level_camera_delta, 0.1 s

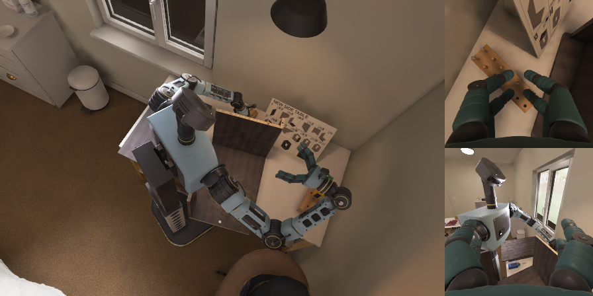R 330 969 388, -78 0 63, 63 1 78, 112, tips 18 -73 127, 19 73 127, -19 73 127, -19 -73 127. L 281 1578 909, 41 91 0, 4 -1 -100, 15, tips 18 16 132, 19 -16 131, -19 -15 131, -19 15 131. Base. Camera 2448, 7 91 40, 100 -8 0

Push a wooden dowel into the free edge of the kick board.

R500500500t500499499i500500500m500500500r500500500 L500531503501500500499t500500500i500500500m500500500r500500500 B500500500
